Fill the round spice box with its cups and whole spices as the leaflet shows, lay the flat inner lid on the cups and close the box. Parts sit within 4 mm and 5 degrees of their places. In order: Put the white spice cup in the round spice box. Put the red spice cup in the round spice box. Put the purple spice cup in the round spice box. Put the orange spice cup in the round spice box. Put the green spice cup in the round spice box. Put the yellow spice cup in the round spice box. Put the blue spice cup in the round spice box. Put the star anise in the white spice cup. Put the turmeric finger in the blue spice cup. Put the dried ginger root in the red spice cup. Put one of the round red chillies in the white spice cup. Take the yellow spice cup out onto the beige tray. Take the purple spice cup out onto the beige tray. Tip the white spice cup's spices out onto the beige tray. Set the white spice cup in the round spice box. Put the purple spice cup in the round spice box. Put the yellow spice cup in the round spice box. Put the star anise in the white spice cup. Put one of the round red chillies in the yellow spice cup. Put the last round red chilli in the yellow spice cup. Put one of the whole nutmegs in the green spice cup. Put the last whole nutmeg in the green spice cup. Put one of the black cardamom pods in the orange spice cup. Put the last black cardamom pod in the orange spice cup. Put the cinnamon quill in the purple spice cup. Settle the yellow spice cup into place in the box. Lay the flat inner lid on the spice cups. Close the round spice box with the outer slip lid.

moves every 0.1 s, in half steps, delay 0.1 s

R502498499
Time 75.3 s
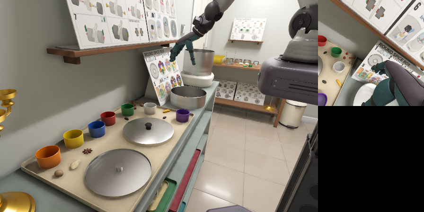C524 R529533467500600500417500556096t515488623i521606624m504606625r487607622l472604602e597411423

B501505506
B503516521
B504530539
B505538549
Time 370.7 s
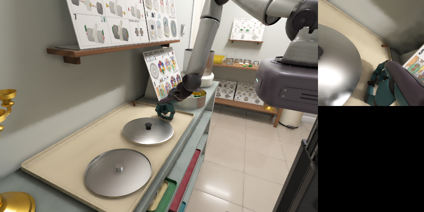C524 R511598442500600500423500563004t517533606i518562607m506543574r490540566l479539560e556464448

Rt500497500i500496500
Rt500496500i500496501
Rt500500499i500499500
Rt500504499i500498499m500500497r500500498l500500498
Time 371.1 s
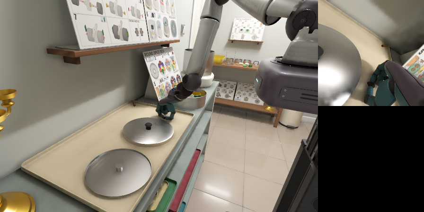C524 R511598442500600500423500563004t517531606i518557607m506543574r490540566l479539560e556464448

Rt501506499r500500497l500500497
R502496499m500500497
R502484499i500497499m500500497r500500497l501500497
R507474506500498500500t500502499m500500497r500500497
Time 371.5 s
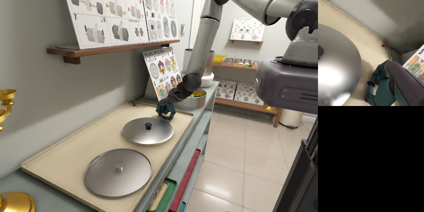C524 R511598442500600500423500563001t518534606i519557607m507544571r490540563l479539557e556464448

R518464516500494500500i500498500m500500497l500501498
R536460534500488500500m500500497r500501498e562462515
R557454555500482500500m500500499
R572450575501476502500r500501500
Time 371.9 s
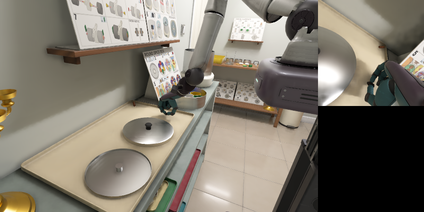C524 R515593445500600500420500560001t518534606i519557608m507544567r490541560l479540555e560459448

R584444587501470502500
R592442594500466500500t500502500i501497499
R596442597500462500500t500503499
R597450600500460500500i501496498m500500499r500500499l500500499
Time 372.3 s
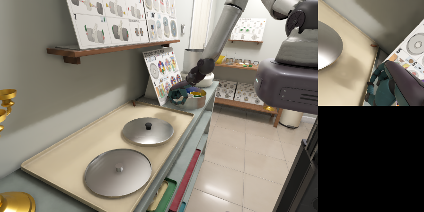C524 R527584459500600500411500546001t518534606i519556608m507544568r490541560l479540555e583452452

R600464606500458500500t500504498m500501498r499501498
R595476601500462500500l500501498
R584488591500468500500m500501498e689604485
R561492564501478502500r500500499e622582483
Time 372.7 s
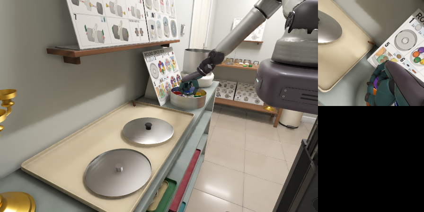C524 R543578475500600500403500525001t517534606i519556608m507545566r490542558l478541553e621458453

R532496536e566552489
Re524522495
R503500501500498500500
hold
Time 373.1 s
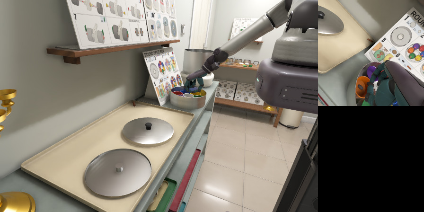C524 R549578482500600500402500517001t517534606i519556608m507545565r490542558l478541553e636468451

hold
R497516499
R496532502
R496542502
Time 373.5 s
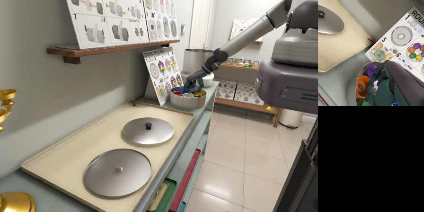C524 R549579482500600500401500517001t517534606i519556608m507545565r490542558l478541553e636468451

R498540501
R499534498
R501528497
hold
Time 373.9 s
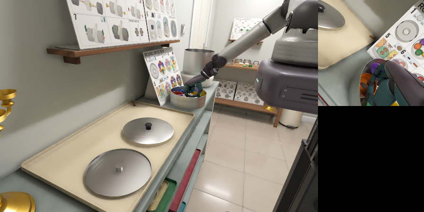C524 R548586482500600500401500517001t517534606i519556608m507545565r490542558l478541553e635474453

hold
hold
hold
Rt500503499i500497499
Rt500501500i500499500
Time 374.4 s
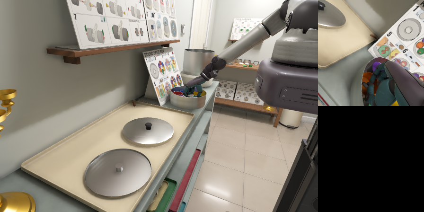C524 R549587482500600500401500517001t517534606i519556608m507545565r490542558l478541553e635476454

Rt500499500i500501500
Rt500496500i500503500
Rt500495500i500505500
R499500498t500497500i499506500m500499502r500500502l500500502
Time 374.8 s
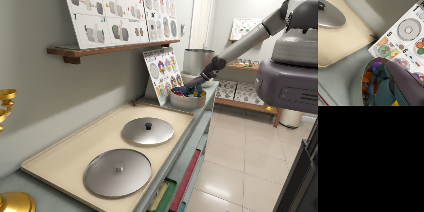C524 R549587482500600500401500517003t517533606i519557608m507545565r490542558l478541553e635476454

Rm500499505r500499505
Rm500500506r500500504l501497503
R499496498m500500506r500500503l501498503
R497478497502498499500m500500505r500500502l500500503
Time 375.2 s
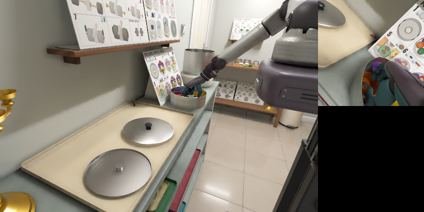C524 R548588482500600500401500517008t517530606i518563608m507544569r490541562l478540555e635476454

R492456497504496498500r500500502l500501503
R471434494513488499500r500500502l500500502
R451422490519482498500
R445424490522478499500r500499501
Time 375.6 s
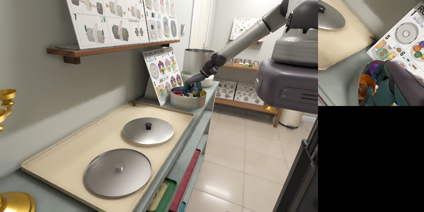C524 R547582482500600502401500515008t517530606i518563608m507544574r490541564l478540558e633471453

R452434491519480498500r500499501l501500501
R471458494
R487476495506494499500
Rr500500501
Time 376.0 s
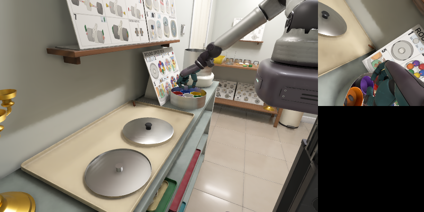C524 R539571481501599513400500504008t517530606i518563608m507544574r490541565l479539559e627460452

R499496498
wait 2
Rt500500501i499501502
Rt501494508i498509511
Rt501481517i497525517
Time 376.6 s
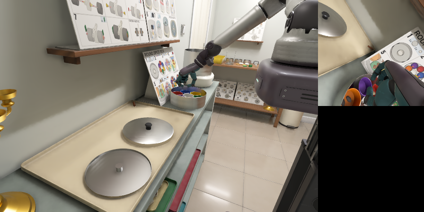C524 R538570481501599514400500503008t517530606i518563608m507544574r490541566l479539560e626459452

Rt499465516i497534513
Rt498465509i500529505
Rt498476501
Rt498489498i501508499
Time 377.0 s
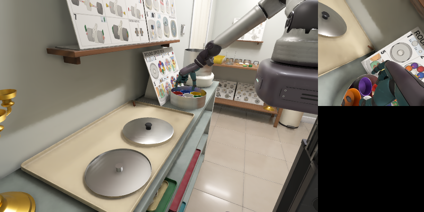C524 R538570482501599514400500503057t517499625i514597625m507544574r490541566l479539560e626459452

Ri500504499
hold
hold
R477500489506496499500t500517501i500490501
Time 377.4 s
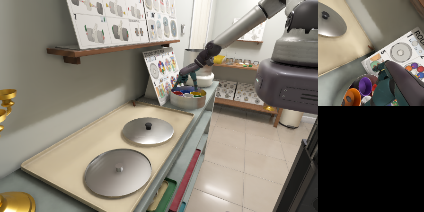C524 R538570482501599514400500503071t515488623i515604624m507544574r490541566l479539560e626459452

R450500477513492500500i500488501
R414502463521486501500t500515501i500488501
R391504456527484501500t500513500i500490500
R378506451529482502500t500515500i500489500
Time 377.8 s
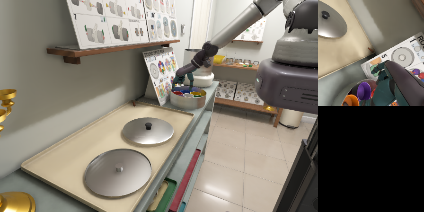C524 R532571479500598519400500500049t515504624i515592626m507544574r490541566l479539560e617456453

R373508451529482502500t500514500i500490500
R373512455530482504500t500511500i500490500
R371514465529482504500t500509500i500489500
R371520483526484503500t500508500i500488500
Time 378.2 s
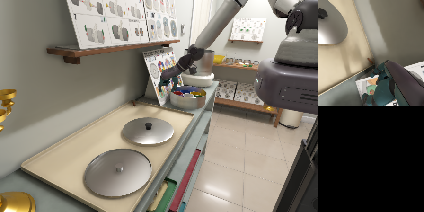C524 R511572472497594534401500490027t515519624i515580626m507544574r490541566l479539560e585447450

R370522501523486502500t500501499i500495499
R374526519520488504500t501515496i502482495m500500498r500500498l500500498
R380524531518490505500t500502499i500494499m499500500r500500499l500499500
R399522534513492505500t501516496i502482495m500500498r500500498l500500498
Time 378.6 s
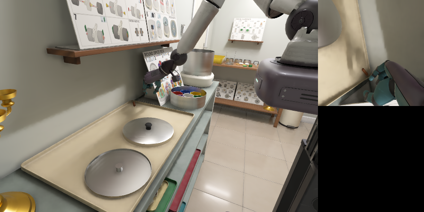C524 R490576472492588546402501481014t515527623i516567625m507544574r490541566l479539559e562451444

R421518530510494502500t500496502i499505502m500500501r500500501l500500501
R452512520507496501500t501506499i501495499m500499500r500500499l500501500
Rt499492503i498509503m500500502r500500501l500500501
Ri499506502r500500501
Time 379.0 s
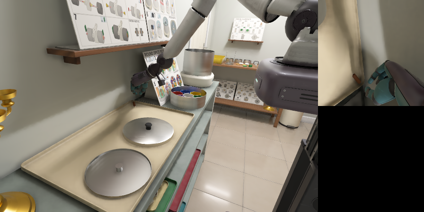C524 R475579478489585551403501477003t516534623i516560624m507544573r490540565l479539559e553460444

hold
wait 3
R502498499
R503498501
hold
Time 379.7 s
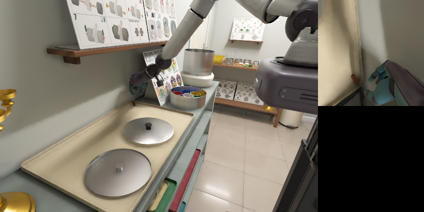C524 R474580478488585552403501477011t515528625i515565626m507544575r490540566l478539559e552460444

hold
hold
R495516498
R488534497
R481552498
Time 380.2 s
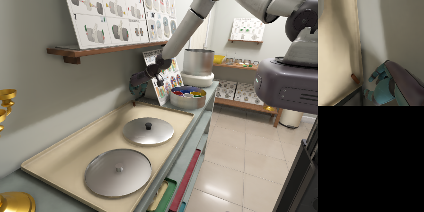C524 R474580479488585552403500477011t515528625i515565626m507544575r490540566l478539559e552461444

R479556499
R484550499
R492542497
R497532499
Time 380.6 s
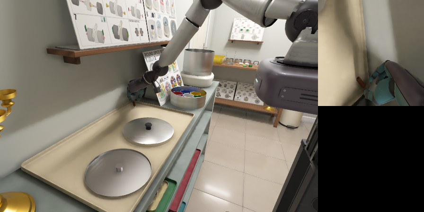C524 R471589478488585552403501477011t515528625i515565626m507544575r490540566l478539559e548469444

R502526499
R502516499
hold
hold
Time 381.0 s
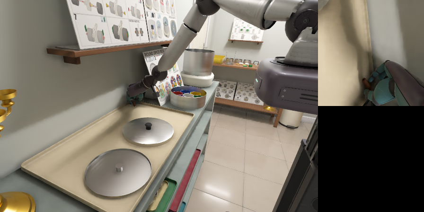C524 R470593478488585552403500477011t515528625i515565626m507544575r490540566l478539559e547473444

hold
Rt500506500i500494500
hold
Rt501506500i501494500
Rt500506500i501492500
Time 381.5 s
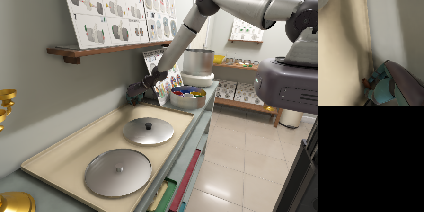C524 R470593478488585552403500477006t515532625i515563626m507544575r490540566l478539559e547473444

Rt500505500i501492500
Rt500503500i501493499
Rt501505498i502492497m500500499r500500499
Rt501508497i502490496m500500497r500500497l501500497
